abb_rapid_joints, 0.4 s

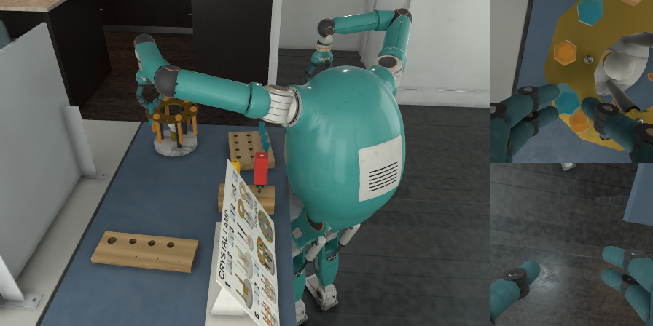R joints 113 80 -82 129 108 -84 2, 361 -198 216, 0 0 -100, 34 94 0, 58, tips 0 -38 145, 12 37 147, -12 36 147. L joints 98 89 -79 76 -78 90 -99, 509 499 216, 2 1 -100, -30 -95 -2, 20, tips 0 18 145, 12 -19 147, -12 -19 147. Torso joints 455. Base. Camera -825 841 933, 69 -40 -60, -49 -87 2
T_ROB_R: MoveAbsJ [112.8,79.8,-81.6,129.2,108.3,-83.8,2.4], vmax, fine, tool0;
T_ROB_R: g_MoveTo 57.5;
T_ROB_R: Set_thumb [0.0,-38.0,145.2];
T_ROB_R: Set_index [11.5,36.9,146.8];
T_ROB_R: Set_middle [-11.5,36.4,146.8];
T_ROB_L: MoveAbsJ [97.6,88.8,-79.2,75.7,-77.6,90.0,-98.7], vmax, fine, tool0;
T_ROB_L: g_MoveTo 20.2;
T_ROB_L: Set_thumb [0.0,18.0,145.1];
T_ROB_L: Set_index [11.5,-19.2,147.0];
T_ROB_L: Set_middle [-11.5,-19.4,146.5];
Set_torso [455.0];
Set_base [0.0,0.0,0.0];

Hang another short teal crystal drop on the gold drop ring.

T_ROB_R: MoveAbsJ [112.5,79.6,-81.8,129.1,108.1,-83.6,2.3], vmax, fine, tool0;
T_ROB_R: g_MoveTo 58.0;
T_ROB_R: Set_thumb [0.0,-37.9,145.2];
T_ROB_R: Set_middle [-11.5,36.7,146.8];
T_ROB_L: MoveAbsJ [102.2,91.0,-78.6,95.8,-75.6,91.3,-79.9], vmax, fine, tool0;
T_ROB_L: g_MoveTo 32.7;
T_ROB_L: Set_thumb [0.0,25.0,145.1];
T_ROB_L: Set_index [11.5,-25.2,147.0];
T_ROB_L: Set_middle [-11.5,-24.3,146.5];
Set_torso [456.2];
